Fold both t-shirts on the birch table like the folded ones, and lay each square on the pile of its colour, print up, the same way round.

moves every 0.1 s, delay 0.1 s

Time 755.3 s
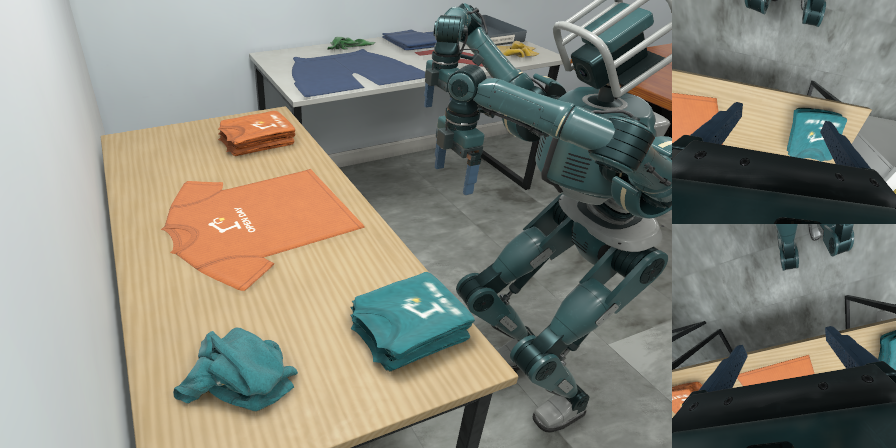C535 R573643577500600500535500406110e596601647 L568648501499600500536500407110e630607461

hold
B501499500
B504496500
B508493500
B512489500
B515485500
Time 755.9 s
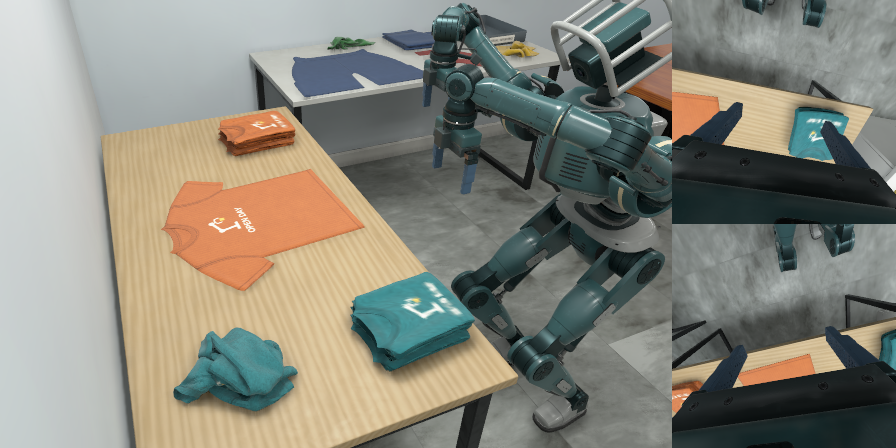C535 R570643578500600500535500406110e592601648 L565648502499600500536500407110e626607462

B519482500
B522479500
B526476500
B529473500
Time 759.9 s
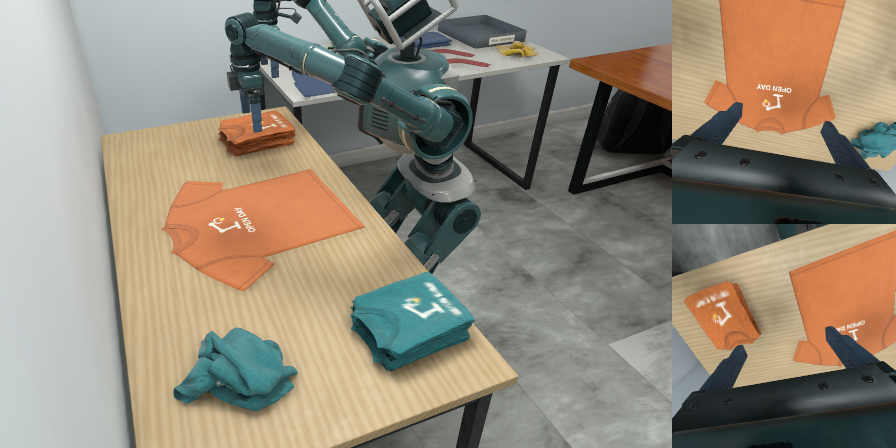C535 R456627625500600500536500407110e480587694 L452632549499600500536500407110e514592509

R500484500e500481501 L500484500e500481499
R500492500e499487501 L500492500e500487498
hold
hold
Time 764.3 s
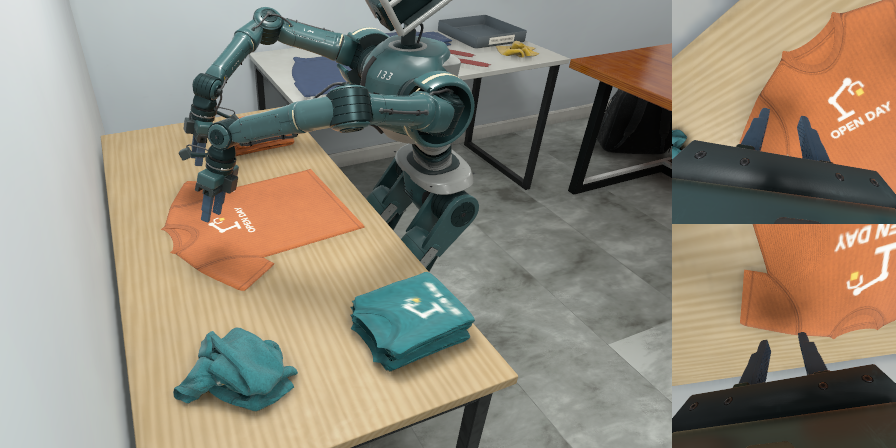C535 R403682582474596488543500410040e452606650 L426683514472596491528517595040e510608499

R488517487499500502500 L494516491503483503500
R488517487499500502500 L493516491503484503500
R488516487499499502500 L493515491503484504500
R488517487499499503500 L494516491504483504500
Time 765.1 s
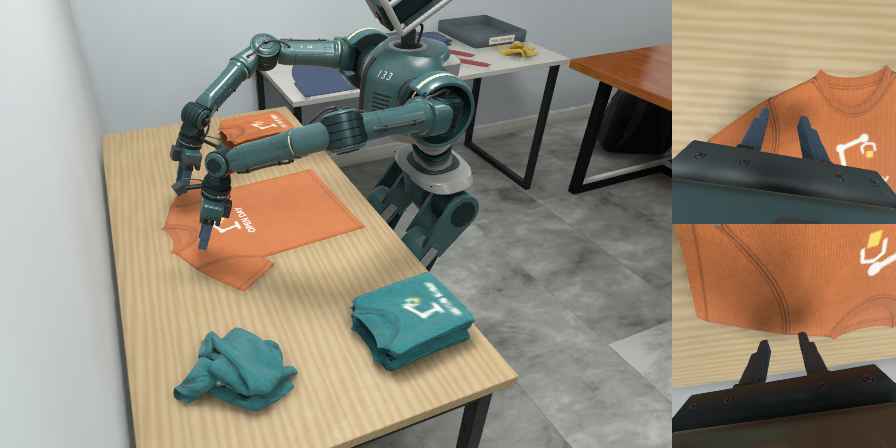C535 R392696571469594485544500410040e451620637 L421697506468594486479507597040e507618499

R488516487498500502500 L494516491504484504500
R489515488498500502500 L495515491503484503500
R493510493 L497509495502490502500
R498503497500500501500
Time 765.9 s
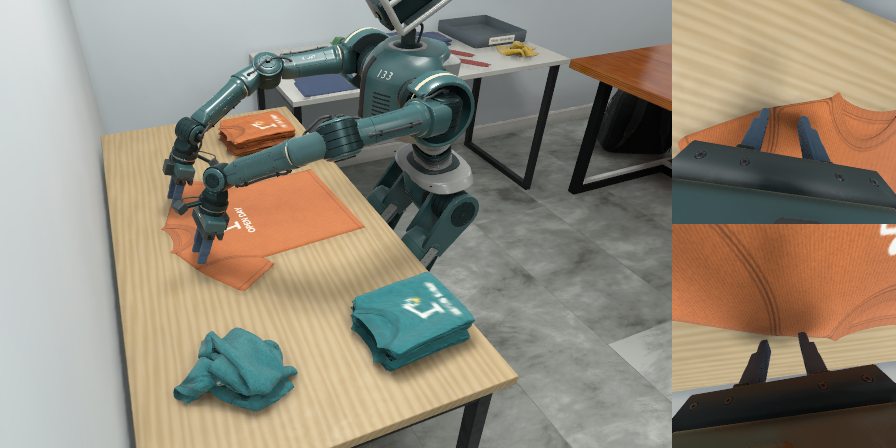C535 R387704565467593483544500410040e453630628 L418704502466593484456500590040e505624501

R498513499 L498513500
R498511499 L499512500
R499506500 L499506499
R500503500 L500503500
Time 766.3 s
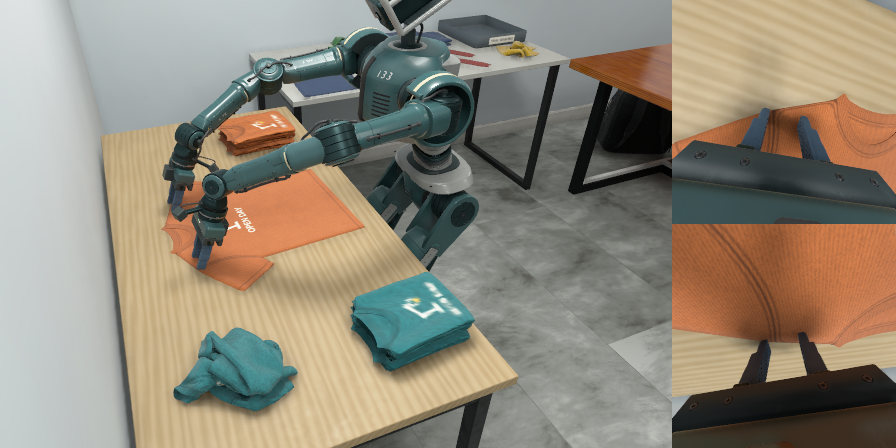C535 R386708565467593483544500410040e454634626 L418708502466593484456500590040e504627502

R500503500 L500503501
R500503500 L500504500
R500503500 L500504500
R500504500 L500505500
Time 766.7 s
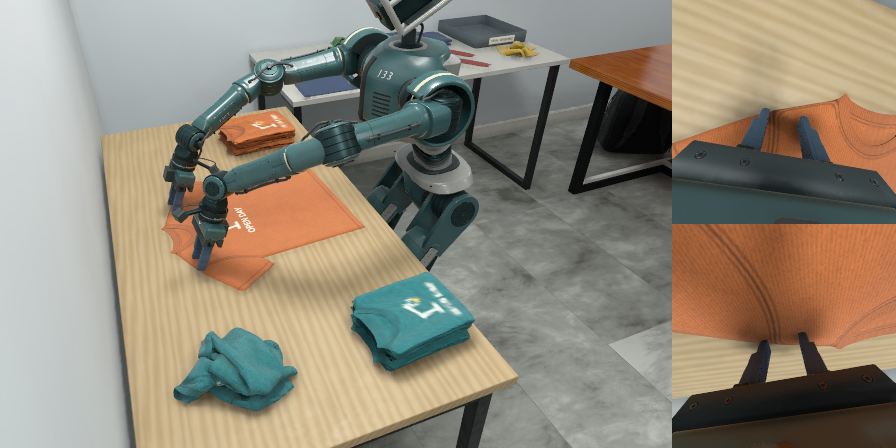C535 R386709565466593483544500410040e454635625 L418708502466593484456500590040e504627502

hold
hold
R500505500
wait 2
R501504499501500500490 L500505501500500499490
R502504498501500500490 L499505503500500499490
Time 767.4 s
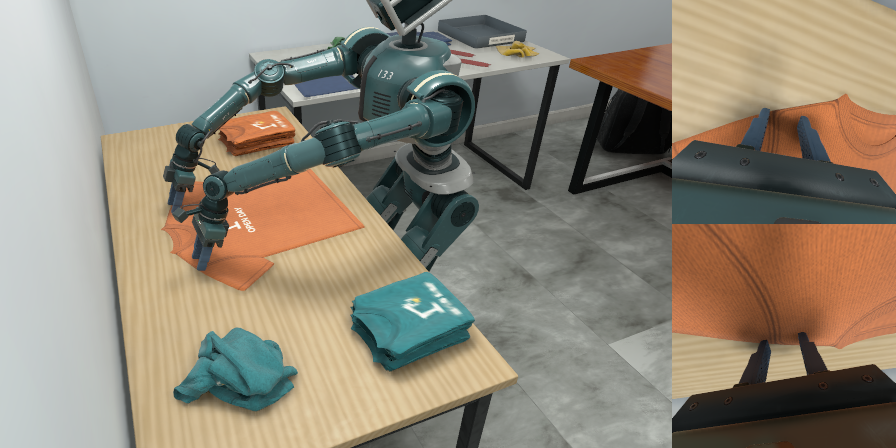C535 R387709565466592483544500410035e454635625 L418708502466593483456500590035e504627502

R502504497501500500490 L498505504500500500490
R502505497500500499490 L498505504500500500490
R502505496500500499490 L498505505500500499490
R502504497501500500490 L499505504500500499490
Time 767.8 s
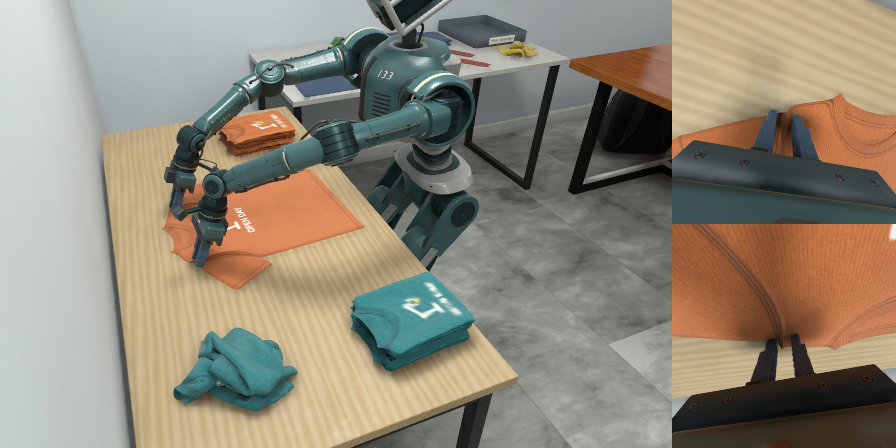C535 R387709563466592483544499410018e455635624 L417708504466593483455500589020e503628503

R502505496501500500491 L498505504501500499490
R502505496501500499495 L499505504500500499494
R502505497500500499495 L499505503500500500495
R502505498
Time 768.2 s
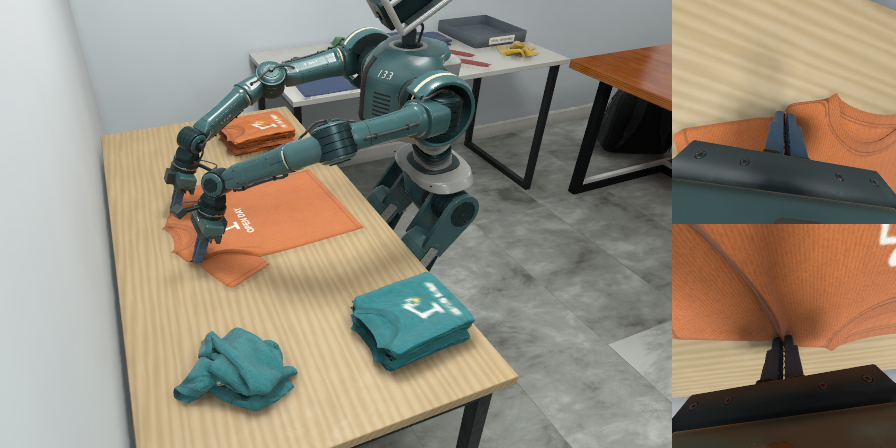C535 R388709562466593483544500410004e455636623 L416708505466593483455500589004e502628504

L500505501
R501504499
R501505499501500499490
hold
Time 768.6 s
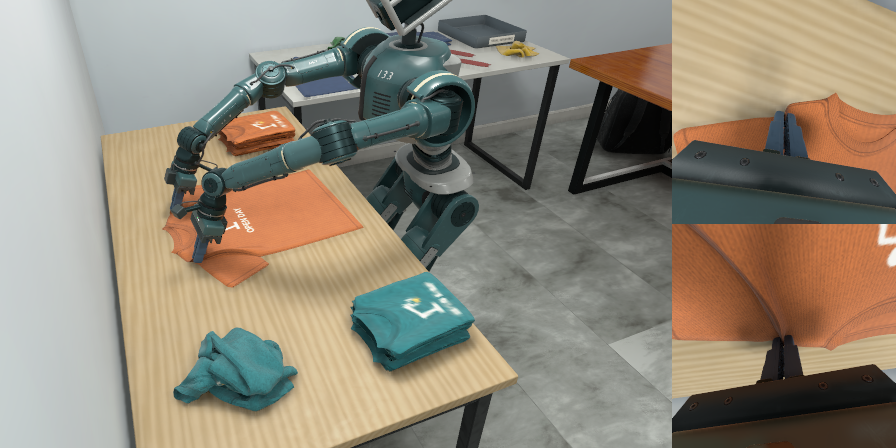C535 R388709561466593483544500410003e456636622 L416708506466592483455500589004e502628504

hold
hold
R505489501499500500500 L504489502500501500500
R509473503499500501500 L508474504
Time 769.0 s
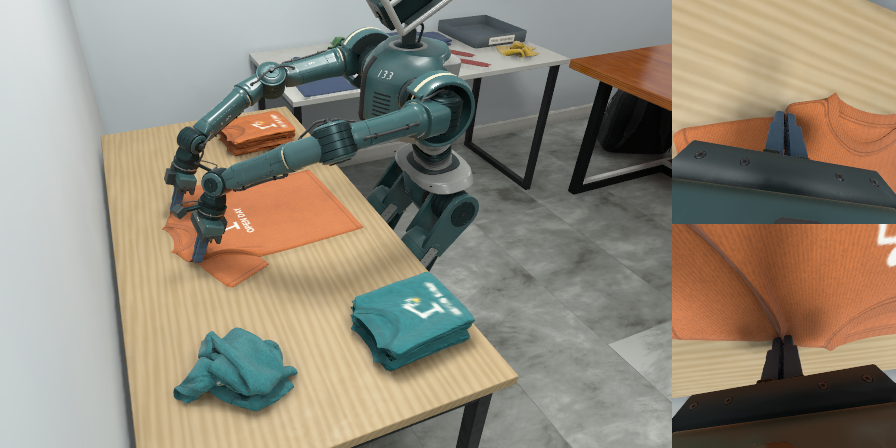C535 R389708561466593484544500410003e456636622 L416708506466593483455500589004e502628504

R510463506499500502500 L510463504499500501500
R511463506499500502500 L511463505499500502500
R510464506499500502500 L511465505498501503500
R511464506498500503500 L511465506498501503500
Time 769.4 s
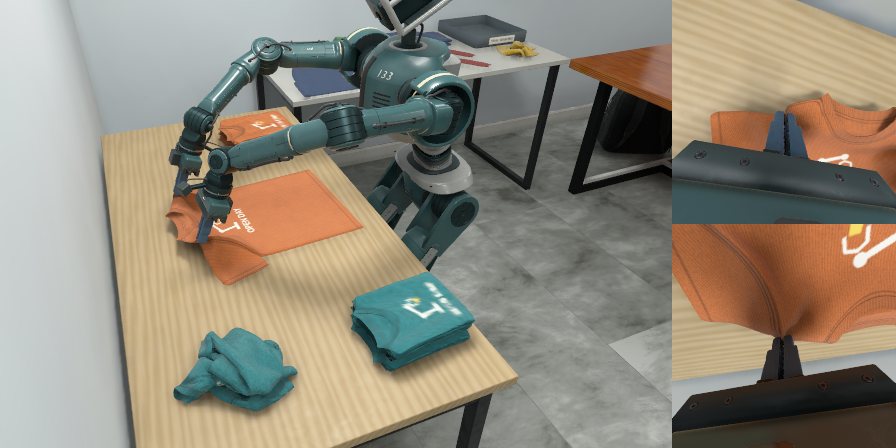C535 R394691564463591482544500410003e452617634 L421691508463591482456500590004e509614498

R512464507498500504500 L512464506498500503500
R512465507498500504500 L512465507498500504500
R512465507498500504500e506469516 L512465507498500504500e515475496
R512465507498500504500 L512465507499500504500e515476497
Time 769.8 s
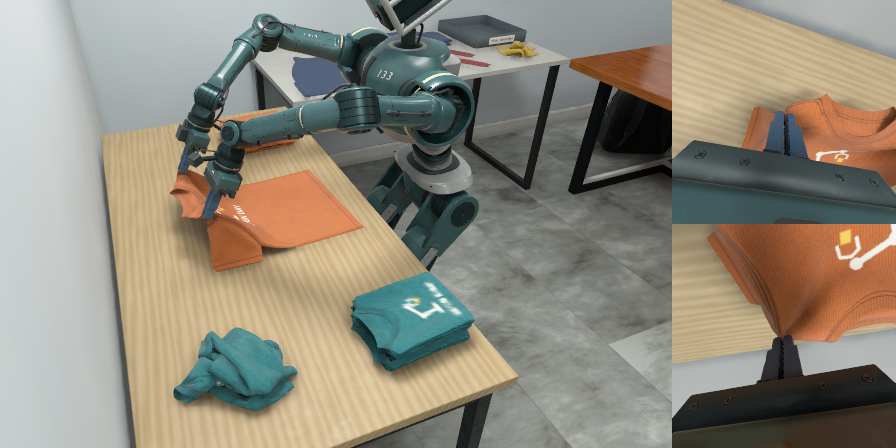C535 R399675567457588478544500410003e453603643 L427675511457588479457501590004e516603496

R513465508498500503500 L512465507498500504500e516478497
R513466508499500503500 L512466507498500503500e516481498
R512465508499501504500 L511465507498500503500e516481499
R512464507498501504500 L511465507498500504500e516482499
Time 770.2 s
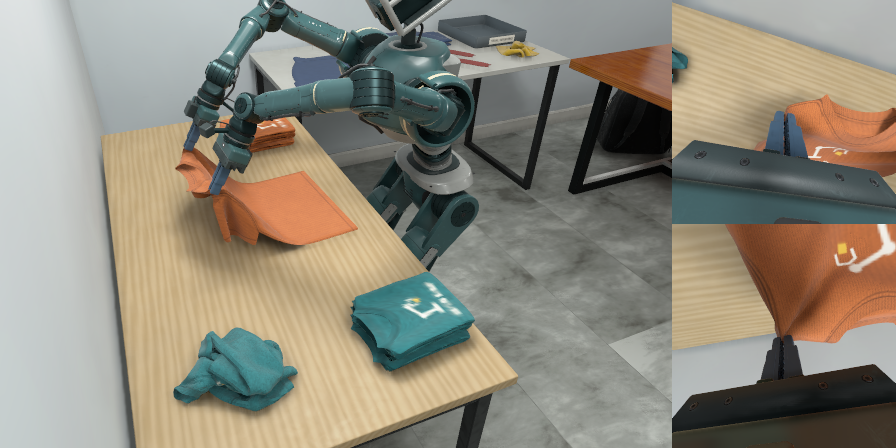C535 R405660571452584476544500410003e458592650 L432660514452585477457500590004e523593495

R512464508498501503500 L511465508498501504500e516483499
R512465509499501502500 L510465508499501504500e516485499
R512465509500501501500 L509465508500502504500e516486499
R511465510500502500500 L509466508500502503500
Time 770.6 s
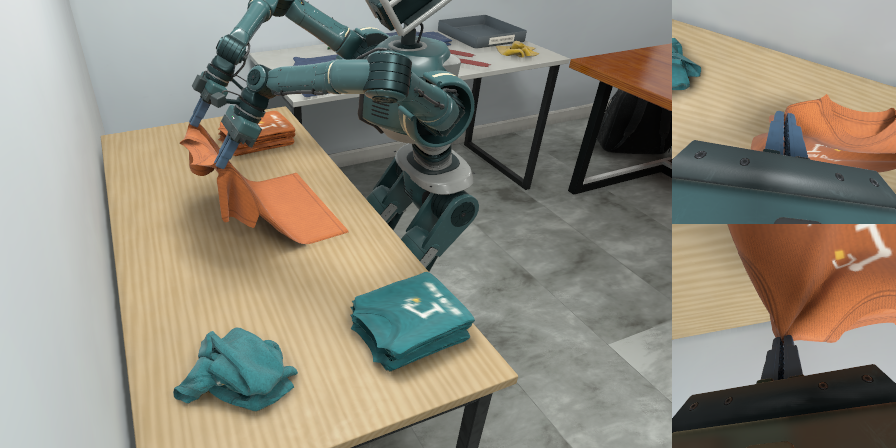C535 R410646574448582475543500410003e461586655 L436646518447581476458499591004e528588494

R511466510500502500500 L508466509500502503500
R511466510500502500500 L507466509500502504500
R512465511 L508465509500502504500
R512466510500502500500 L508465509499503504500
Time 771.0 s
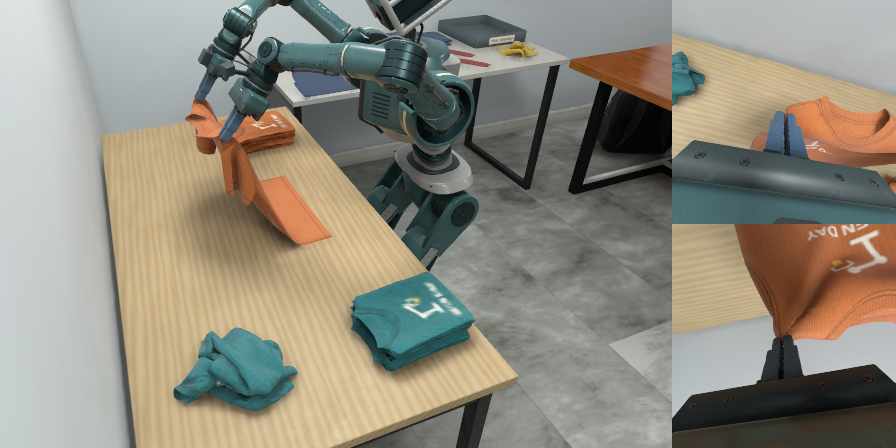C535 R415630578448582476540499409003e466580661 L440630521442578478461497592004e535583494

R511466511e514487508 L508466508499503503500
R511466510501502500500 L507466508500502503500e512489504
R512466511501502500500 L507466509500502504500e511489505
R513467511500502499500 L506467510500503504500e509491504
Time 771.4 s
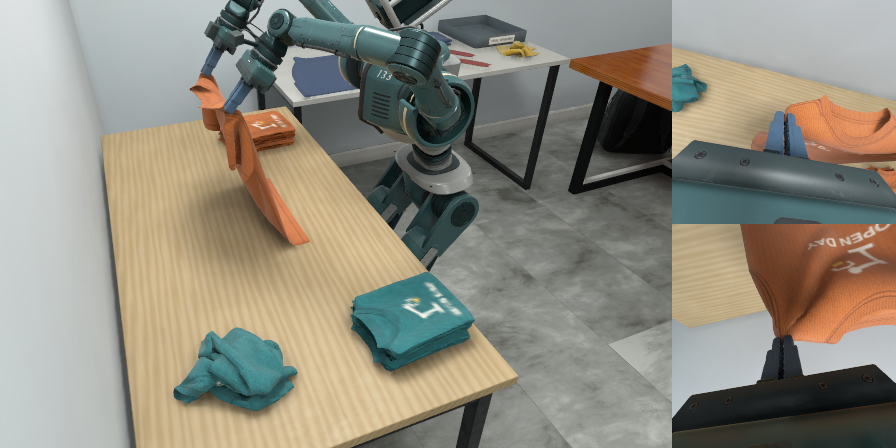C535 R421613584447582478538500407003e474573666 L444613526436574480465496594004e541577496

R513471512499504499500 L503471510499504503500
R513475512498505499500 L500475510498504502500
R509486508 L500486506499503501500
R503496502500501499500 L500496502
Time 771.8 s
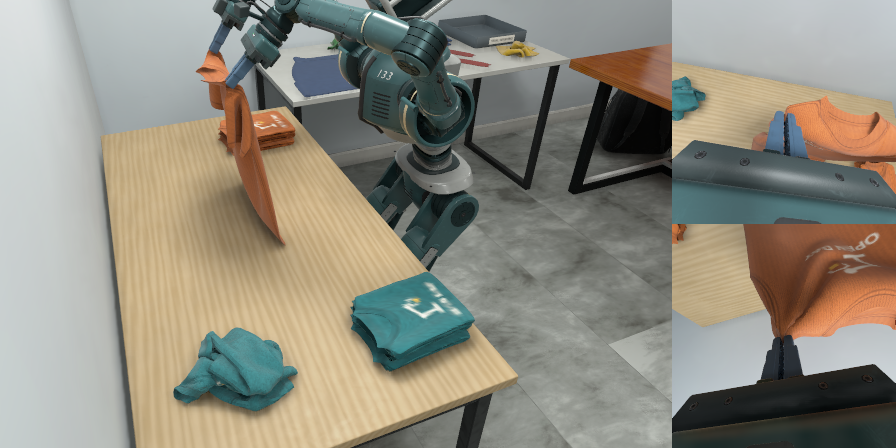C535 R426603588447582479533497406003e478570670 L445603530432571482470496595004e543575497

hold
hold
R500500501 L500500500
R503497503499503500500 L499497502499502500500
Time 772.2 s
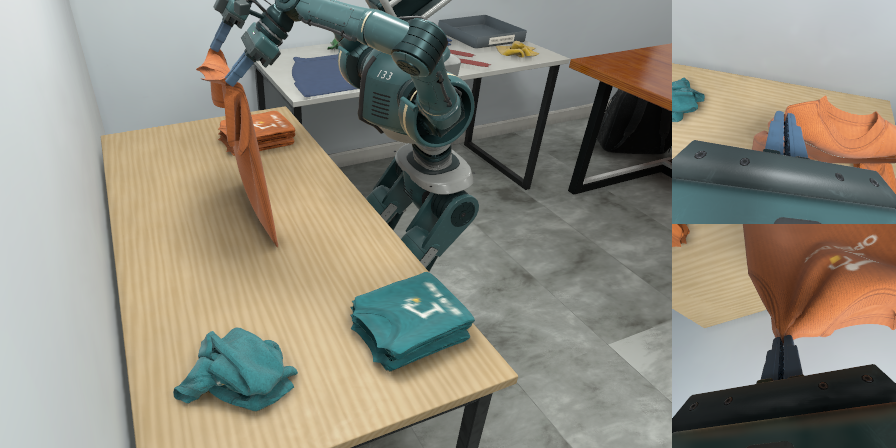C535 R426603588447583480533498406003e478570669 L445603530432571482471496595004e543575497

R511491509496508498500 L495491507496507500500
R518486514494511495500 L492486512494511499500
R521485517493512494500 L490485515493512499500
R521487517493513494500e507500515 L489487514493512499500
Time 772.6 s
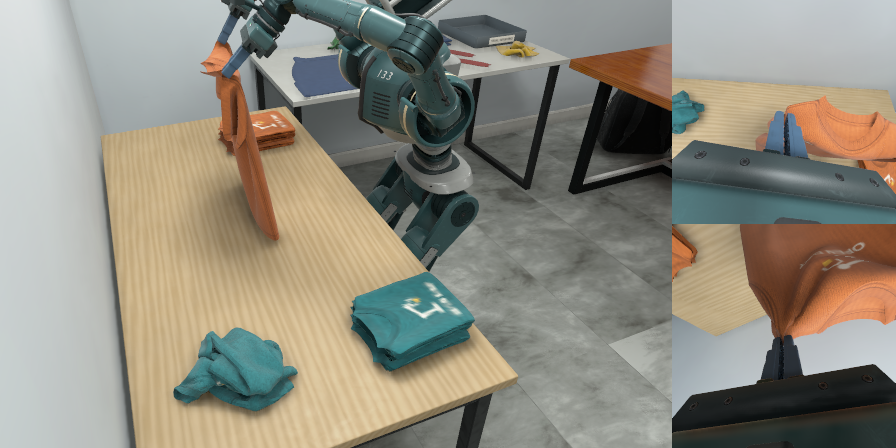C535 R433598594449584481518489402003e481568674 L441598534431571486484504599004e540574500

R521488517493513495500e504502514 L489488514493512499500
R521488517494513495500e502504513 L489488513493512499500
R520489515494513494500e502503511 L489489514493512499500
R520491513494513494500e505500509 L489491514493512499500
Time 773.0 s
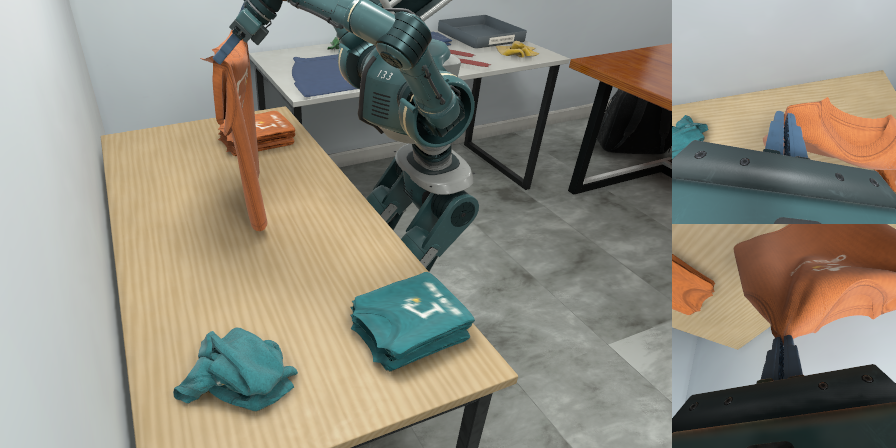C535 R442593601452586482497478403003e483570680 L437593540430571491503515599003e534574504

R519494510494513495500e506498507 L489493515493512500500
R519496507495513495500e502500504 L489496515493512500500
R518498505495513494500e500501501 L488498515493512500500
R517500503495513493500 L488499515493512500500
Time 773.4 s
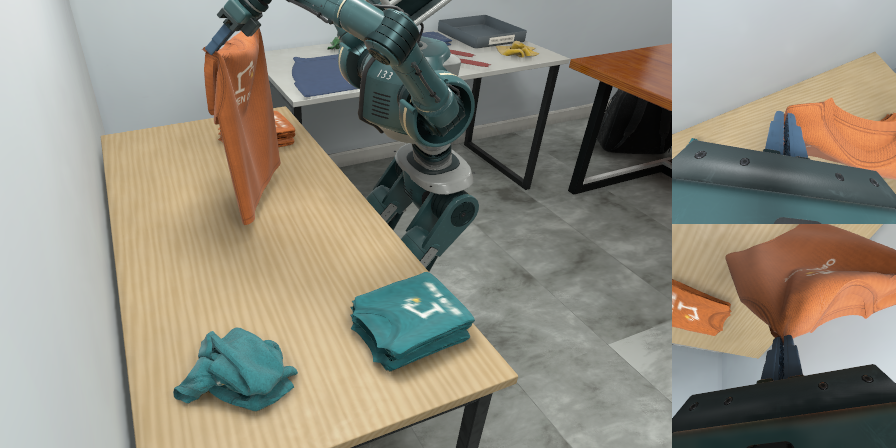C535 R451591604456588484476471407003e484569682 L432590547429571496521526594004e529574508

R518500503495513493500 L489500516493512500500
R518499503496513494500 L489500516493512500500
R518499502496514494500 L489500516493512500500
R517501501495514494500 L489500516494512500500
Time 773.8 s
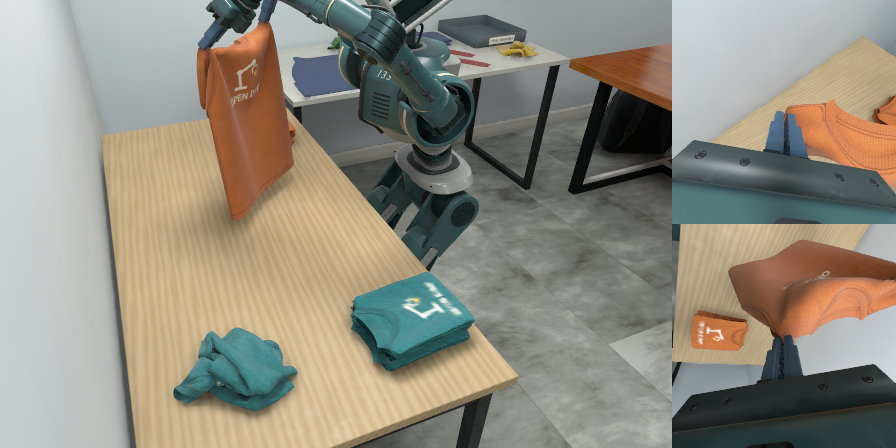C535 R459591606462591486455468417003e487568682 L426590554430571501538536585004e523575512

R516501500495513494500 L490500517494512501500
R515500499496513495500e501498498 L490501520493512501500
R514501498497514495500e498499496 L491501521493512501500
R513502497497514494500 L492501521493512501500
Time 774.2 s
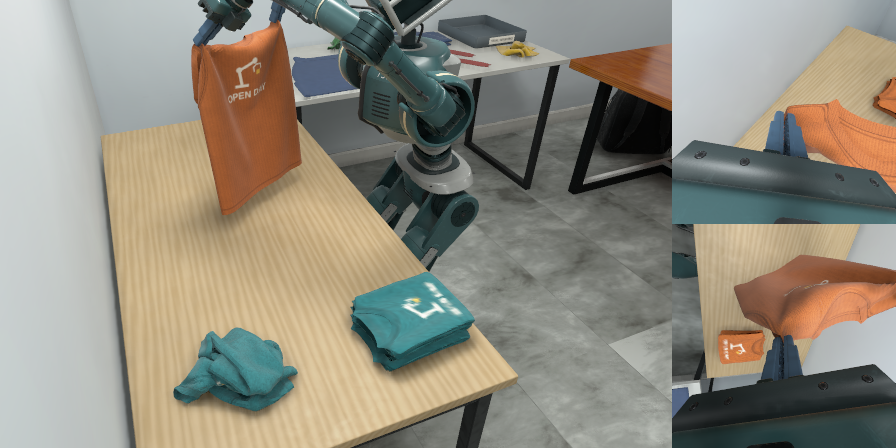C535 R465591605466593488436468430003e488567681 L422591562430571507552544573004e518576517

R513501496496514494500 L492501522494512501500
R513501496496514495500 L492501523494512501500
R512501496497514495500 L492501524493512502500
R512501495497514495500e500498493 L492501524493512502500
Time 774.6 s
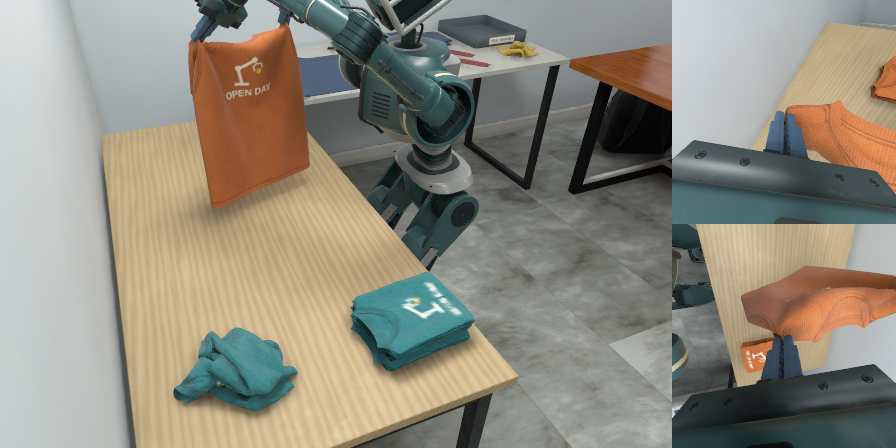C535 R471592604472595490420471447003e490565679 L419591573430571513563552557003e513578524

R513501495497514495500e497500494 L493502523494512501500
R510501496497512496500 L494501519495510501500
L497500510
R502500500 L499500503499501500500
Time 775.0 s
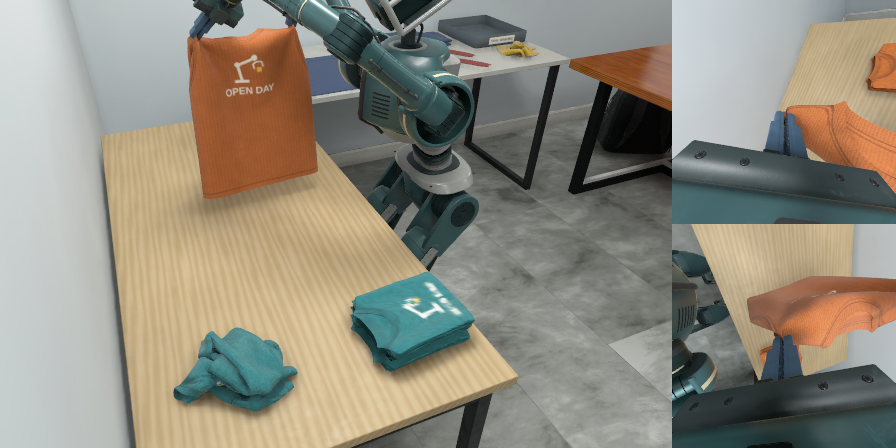C535 R475592602475596490411473462003e489564677 L416592580431571517569557544003e510580529

hold
R500500500
L500500499
hold
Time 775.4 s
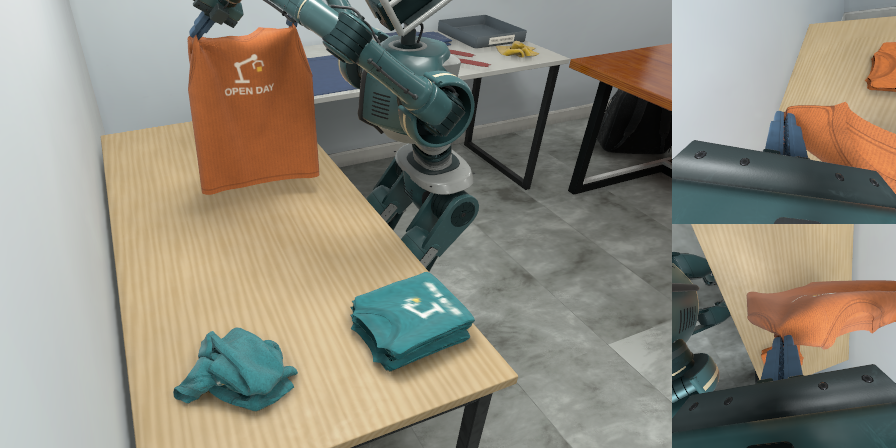C535 R475592602475596490411473462003e489565678 L416592581432571517570557544003e510580530

hold
hold
hold
hold
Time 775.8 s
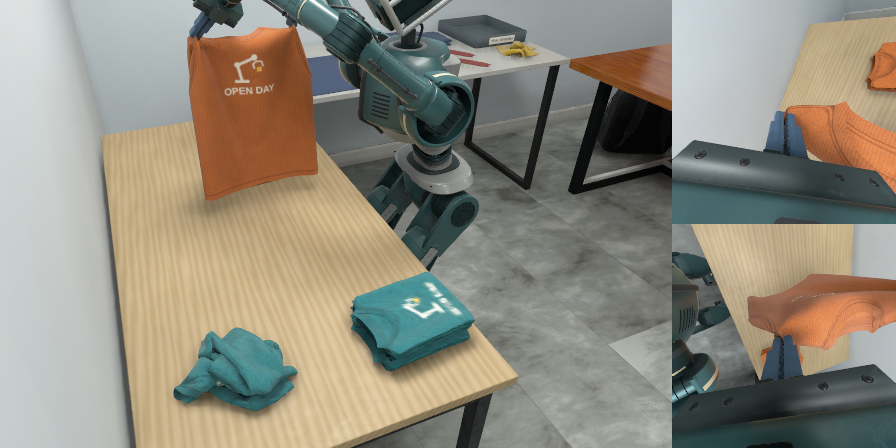C535 R475592602475596490411473462003e489565678 L416592580432571517570557544003e510580529

hold
hold
hold
hold
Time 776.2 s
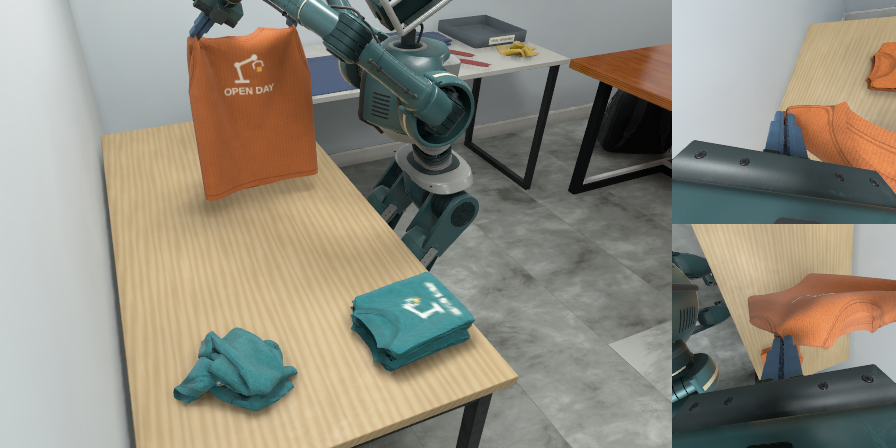C535 R475592602475596490411473462003e489565678 L416592580432571516570557544003e510580529

hold
hold
hold
hold
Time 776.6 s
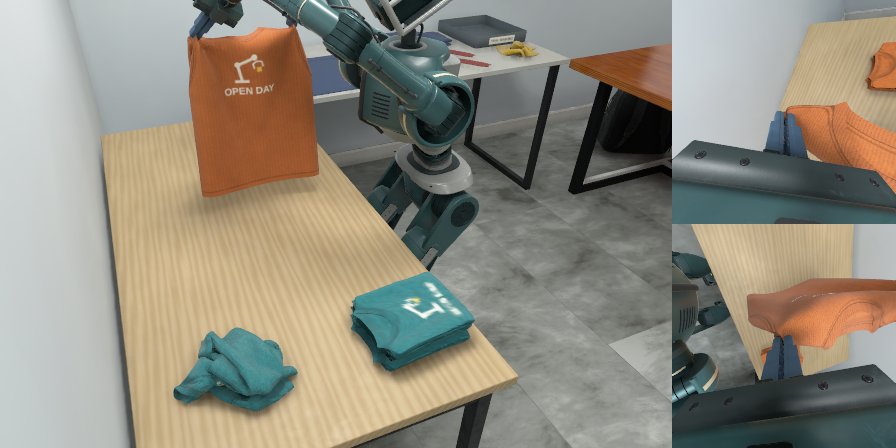C535 R475592602475596490411473462003e489565678 L416592580432571516570557544003e510580529

hold
hold
hold
hold
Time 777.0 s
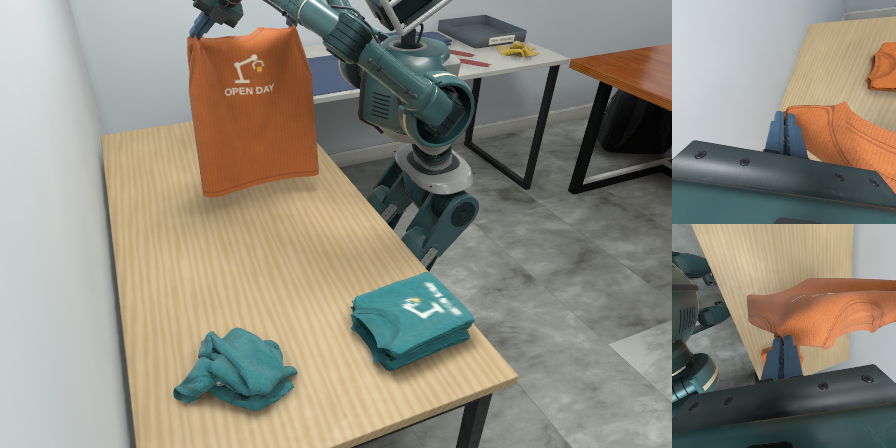C535 R475592602475596490411473462003e489565678 L416592580432571516570557544003e510580529

hold
hold
hold
hold
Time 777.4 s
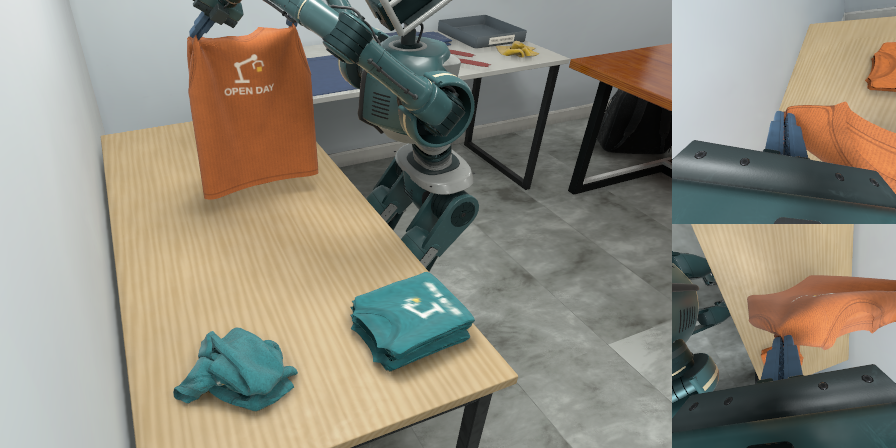C535 R475592602475596490411473462003e489565678 L416592580432571516570557544003e510580529

hold
hold
hold
hold
hold
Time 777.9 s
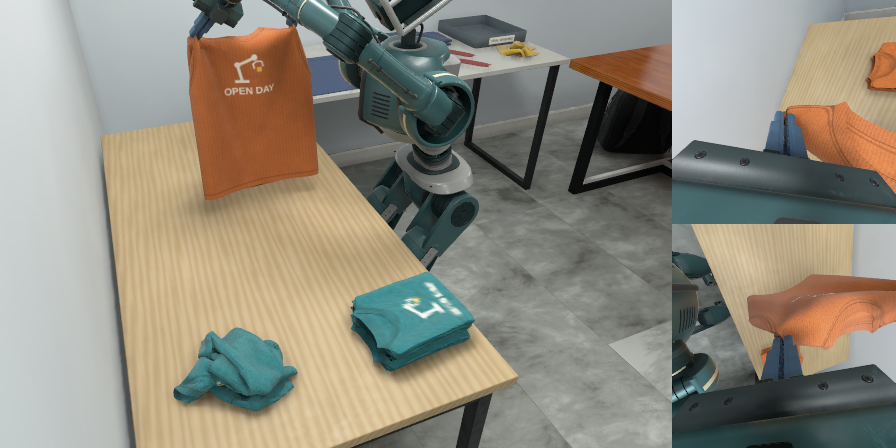C535 R475592602475596490411473462003e489565678 L416592580432571516570557544003e510580529

hold
hold
hold
R502509494501501498500 L503509494501501500500
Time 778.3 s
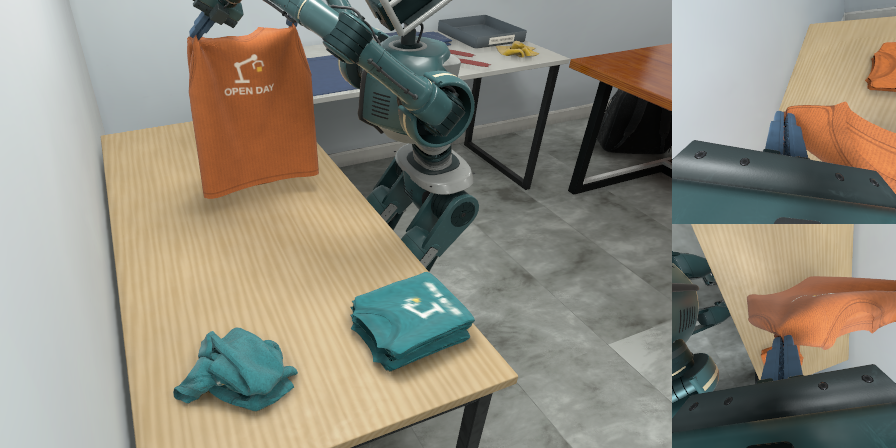C535 R475592602475596490411473462003e489565678 L416592580432571516570557544003e510580529

R504518487501501497500 L505518487502501499500
R505522484501500497500 L505522483502501498500
R506522485501500498500 L505522485502501498500e506505479
R506521486501500498500 L506521486501501498500
